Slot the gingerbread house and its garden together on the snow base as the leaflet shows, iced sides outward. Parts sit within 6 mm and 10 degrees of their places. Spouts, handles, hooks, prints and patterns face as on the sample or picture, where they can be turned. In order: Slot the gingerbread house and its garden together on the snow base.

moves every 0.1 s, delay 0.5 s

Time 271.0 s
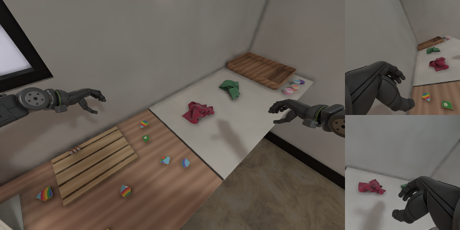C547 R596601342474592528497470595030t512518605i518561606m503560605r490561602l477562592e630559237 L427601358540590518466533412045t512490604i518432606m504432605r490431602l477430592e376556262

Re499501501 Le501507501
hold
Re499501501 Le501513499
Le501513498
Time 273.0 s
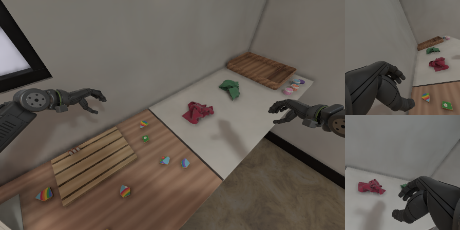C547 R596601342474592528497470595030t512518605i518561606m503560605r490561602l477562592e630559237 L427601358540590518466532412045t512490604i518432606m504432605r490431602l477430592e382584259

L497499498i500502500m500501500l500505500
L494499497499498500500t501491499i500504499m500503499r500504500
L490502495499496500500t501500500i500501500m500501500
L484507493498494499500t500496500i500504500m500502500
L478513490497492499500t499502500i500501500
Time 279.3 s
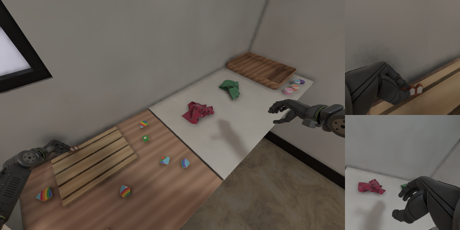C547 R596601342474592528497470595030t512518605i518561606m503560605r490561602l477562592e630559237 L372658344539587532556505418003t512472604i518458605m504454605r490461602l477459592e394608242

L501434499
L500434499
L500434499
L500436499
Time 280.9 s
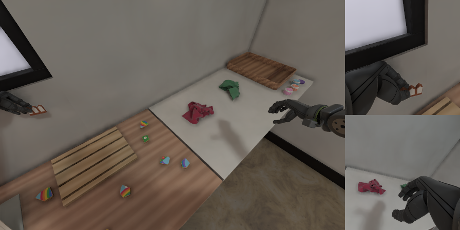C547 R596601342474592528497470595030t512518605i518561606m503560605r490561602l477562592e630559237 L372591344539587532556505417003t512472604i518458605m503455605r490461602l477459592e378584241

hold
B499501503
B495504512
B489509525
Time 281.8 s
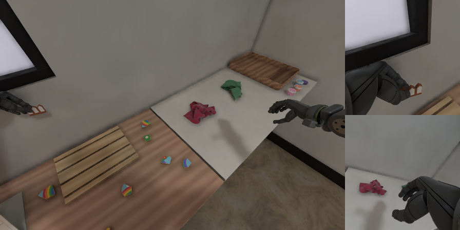C547 R596601342473592528497471596030t512518605i518561606m503560605r490561602l477562592e630559235 L372591344538587532556505417003t512472604i517458605m503455605r490461602l477459592e378584242

B466525577
B465526579
B466525577
B468524573
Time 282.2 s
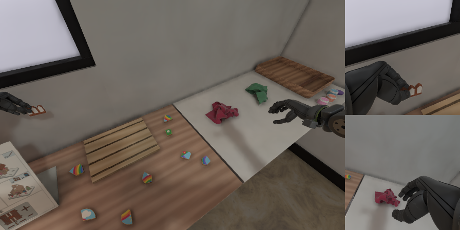C547 R596601342473592528497470595030t512518605i518561606m503560605r490561602l477562592e632558234 L372591343539587532556505417003t512472604i517458605m503455605r490461602l477459592e380584245

B472522566
B476519558
B480516547
B485512535
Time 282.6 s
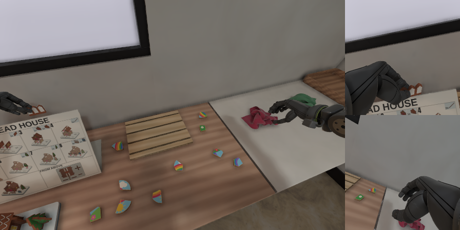C547 R596601342474592528497470595030t512518605i518561606m503560605r490561602l477562592e632558234 L372592344539587532556505417003t512472604i517458605m504455604r490461602l477459592e381584246

B491507521
B496503509
hold
hold
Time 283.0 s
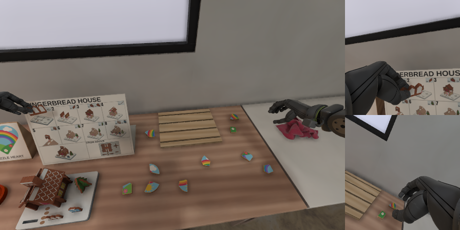C547 R597601343474592528497470595030t512518605i518561606m503560605r490561602l477562592e632559236 L373592344539586532556505417003t512472604i517458605m504455604r490461602l477459592e381584245

hold
hold
hold
hold
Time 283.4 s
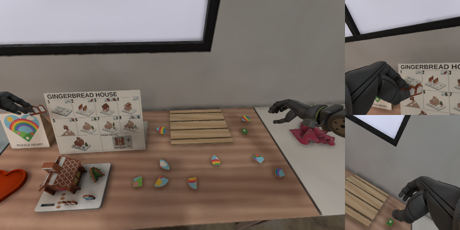C547 R597601343474592528497470595030t512518605i518561606m503560605r490561602l477562592e631559238 L373592344539586532556506417003t512472604i517458605m504455604r490461602l477459592e379584242

hold
hold
L501498498
L500498496
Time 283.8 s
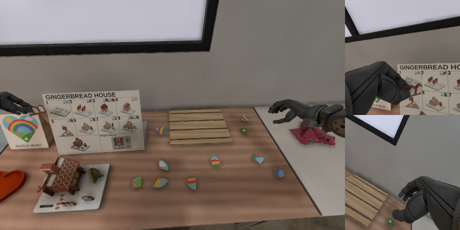C547 R596601342474592528497470595030t512518605i518561606m503560605r490561602l477562592e630559237 L372591344539587532556505417003t512472604i517458605m504455604r490461602l477459592e378584241

L500499491500501500500
L500501486500503500500
L500506479501504499500
L499511473501505499500e507514479
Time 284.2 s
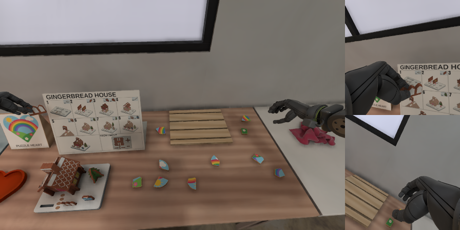C547 R596601342474592528497470595030t512518605i518561606m503560605r490561602l477562592e630559237 L372592344539587532556505417003t512472604i517458605m504455604r490461602l477459592e378584241

L498517467501506499500e508513471
L498520463500507499500e510514469
L498524460500508499500e512515468
L499526460500508499500e512512465
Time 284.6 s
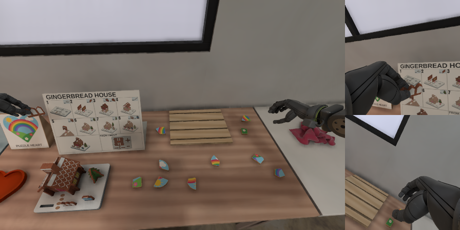C547 R596601342474592528497470595030t512518605i518561606m503560605r490561602l477562592e630559237 L372592341539587531554506416003t512472604i517458605m504455604r490461602l477459592e379586240

L499528460501508499500t503486495i500503498m500504498e513510466
L499529460501508499500
L498529461501509499500
L498529461500509499500e515508473
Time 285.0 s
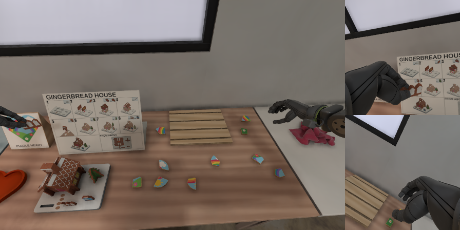C547 R596601342474592528497470595030t512518605i518561606m503560605r490561602l477562592e630559237 L372598330542586529548506413003t512472604i517458605m504455604r490461602l477459592e382591231

L498529462500508498500e512501472
L498530462500508498500e512501474
L498530463500508498500e514504478
L499529464500508499500e514506482
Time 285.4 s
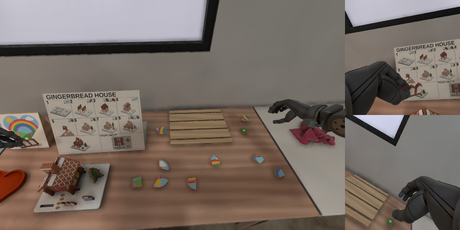C547 R596601343474592528497470595030t512518605i518561606m503560605r490561602l477562592e630559237 L371607317546585526540507409003t512472604i517457606m504455604r490461602l477459592e387595220

L499530465500508499500e510499481
L499531466500507499500e508497482
L498533469500507499500e508499487
L498536473500506499500
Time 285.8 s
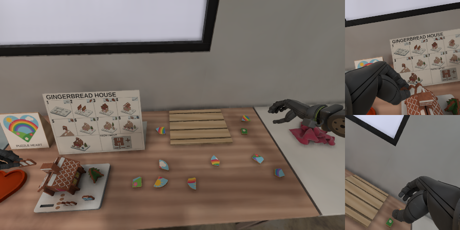C547 R596601343474592528497470595030t512518605i518561606m503560605r490561602l477562592e630559237 L371618304550584522531506405003t513472604i517457606m504455604r490461602l477459592e392598211

L499542480500505499500
L500549487500504499500
L500553493
L500554496
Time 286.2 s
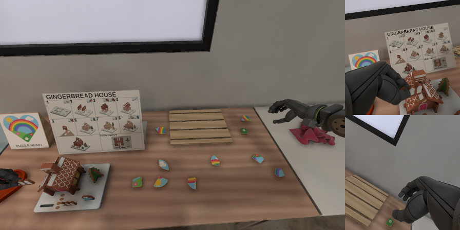C547 R596601343474592528497470595030t512518605i518561606m503560605r490561602l477562592e630559237 L371628292553583517522506403003t513472604i517457606m504455604r490461602l477459592e396598204

L500547498
L500537499
L500524499
L500514499
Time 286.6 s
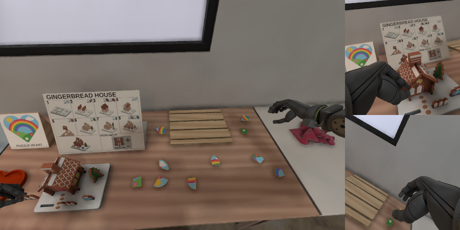C547 R596601343474592528497470595030t512518605i518561606m503560605r490561602l477562592e630559237 L370643286555582515517506402003t513472604i518457606m504455604r490461602l477459592e399601204

L500506499
hold
hold
hold
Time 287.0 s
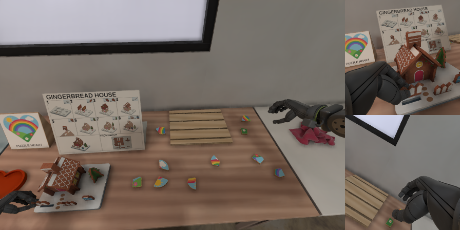C547 R596601343474592528497470595030t512518605i518561606m503560605r490561602l477562592e630559237 L370659285555582514516506402003t513472604i518457606m504455604r490461602l477459592e402607209

hold
L499501499502502499500e496498502
L498502499505503497500e494498506
L498504499505504497500t502488496
L498504500e494497506
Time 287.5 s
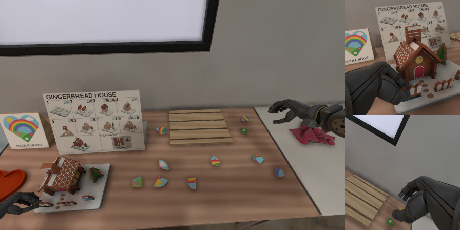C547 R596601343474592528497470595030t512518605i518561606m503560605r490561602l477562592e630559237 L370661285555582514516506402003t513471604i518457606m504455604r490461602l477459592e402608210

L499505499502501499500e496498503
L500505499
L500505499
L500504499
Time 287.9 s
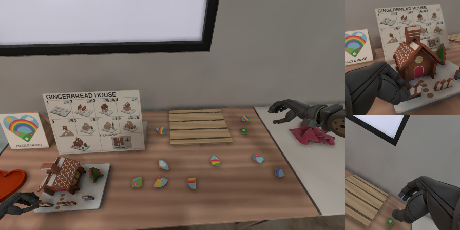C547 R596601343474592528497470595030t512518605i518561606m503560605r490561602l477562592e630559237 L370662285557581515514509401003t513471604i518457606m504455604r490461602l477459592e401608211

L500505499
L500505499
L500505500
L500505500
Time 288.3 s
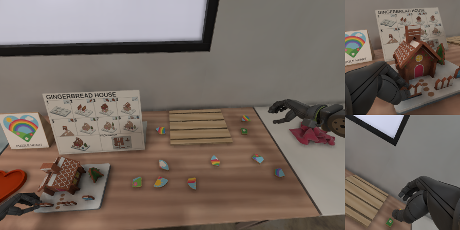C547 R596601343474592528497470595030t512518605i518561606m503560605r490561602l477562592e630559237 L370663285558580517513511401003t513471604i518457606m504455604r490461602l477459592e400607212

hold
hold
L500499499
hold
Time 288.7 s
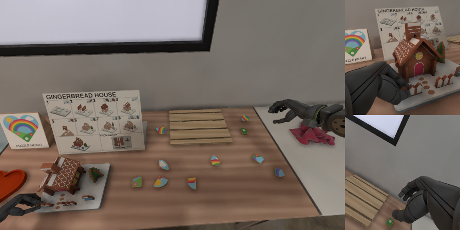C547 R596601343474592528497470595030t512518605i518561606m503560605r490561602l477562592e630559237 L370665285558580517513511401003t513471604i518457606m504455604r490461602l477459592e400608213

L500500499
hold
hold
Lt500488496i500505498
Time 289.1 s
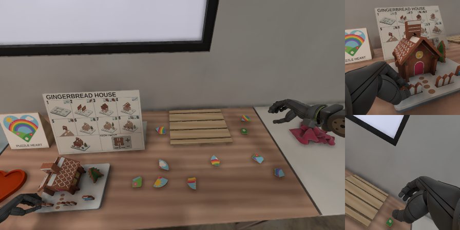C547 R596601343474592528497470595030t512518605i518561606m503560605r490561602l477562592e630559237 L370666285558580517513511401003t513471604i518457606m504455604r490461602l477459592e400608214

Lt500492498i500503499m500503499
L500499499t500498500i500501500m500501500
Lt500501500i500499500m500499500r500499500l500499500
Li500498501m500498500r500498500l500498500
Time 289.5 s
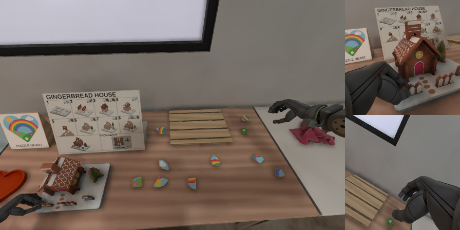C547 R596601343474592528497470595030t512518605i518561606m503560605r490561602l477562592e630559237 L370666285558580517513511401003t513471604i518456606m504455604r490461602l477459592e400608214

L500499499t501501500i500497501m500498500r500497500l500497500
Lt501502500i500496501m500497500r500497500l500497500
L500498499t500506500i499490501m500493500r500490500l500493500
L499497499t500511500i499488499m500487501r500482501l500481500
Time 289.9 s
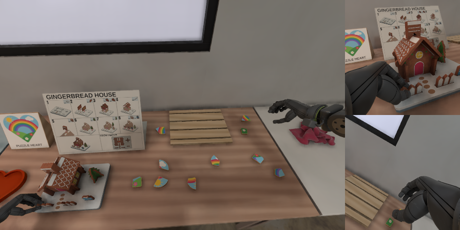C547 R596601343474592528497470595030t512518605i518561606m503560605r490561602l477562592e630559237 L370666285558580517513511401004t512473604i518456606m504455604r490461602l477459592e400608214

L497495499t500515500i500481499m500486501r500480500l499480501
L493491499t500516500m500485501r500480500l500480500e491491499
L488485499t500510500i501486499m500488500e486486497
L484477498t500504500l501493499e484482497
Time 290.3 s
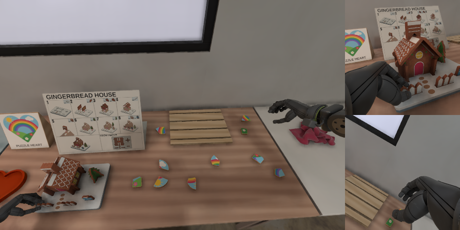C547 R596601343474592528497470595030t512518605i518561606m503560605r490561602l477562592e630559237 L370666285558580517513511401010t513475604i518453607m504452604r490457602l477456592e400608214

L482468497i500496499l501496499e484481495
L485460496t500499500r500499500e484475488
L493455493l500499500e488473479
L505451490
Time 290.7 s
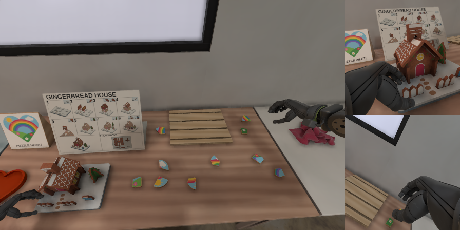C547 R596601343474592528497470595030t512518605i518561606m503560605r490561602l477562592e630559237 L368664285558580517513511401045t513492605i517434606m503434605r489433603l476432593e399607213

L516451486e507483466
L523455484
L525461484
L521471488
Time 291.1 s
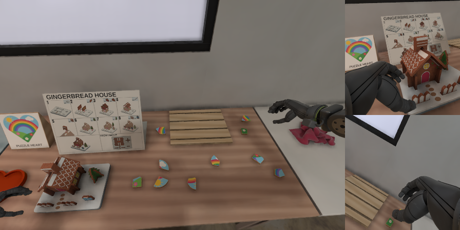C547 R596601343474592528497470595030t512518605i518561606m503560605r490561602l477562592e630559237 L363653284558580517513511401051t513493604i518429605m503429605r489429603l477427591e394600211

L515481492
hold
L503497498
L500499499
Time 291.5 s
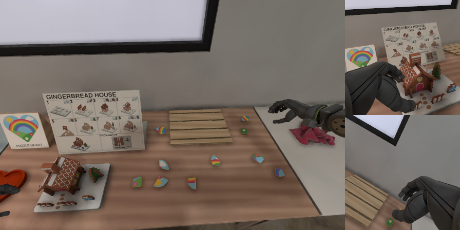C547 R596601343474592528497470595030t512518605i518561606m503560605r490561602l477562592e630559237 L368637280557580516513511401051t513493604i518429605m503429605r489429603l477427592e394593201

hold
hold
hold
hold
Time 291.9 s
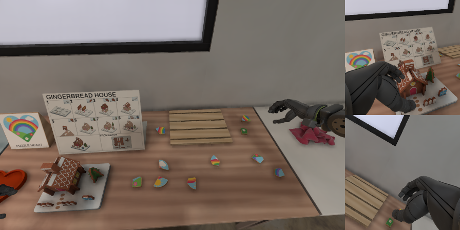C547 R596601343474592528497470595030t512518605i518561606m503560605r490561602l477562592e630559237 L372631278558580517513511401051t513493604i518429605m503429605r489429603l477427592e397590194

hold
hold
hold
hold
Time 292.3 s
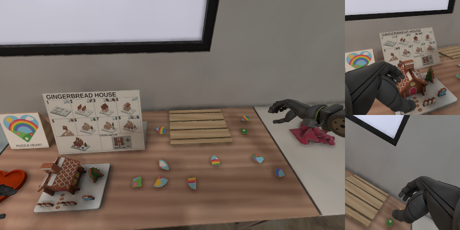C547 R596601343474592528497470595030t512518605i518561606m503560605r490561602l477562592e630559237 L372630278558580517513511401051t513493604i518429605m503429605r489429603l477427592e398590194

hold
hold
hold
hold
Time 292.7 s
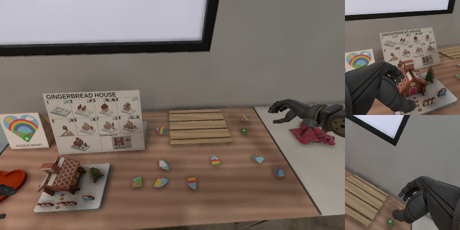C547 R596601343474592528497470595030t512518605i518561606m503560605r490561602l477562592e630559237 L372630278558580517513511401051t513493604i518429605m503429605r489429603l477427592e398590194

done
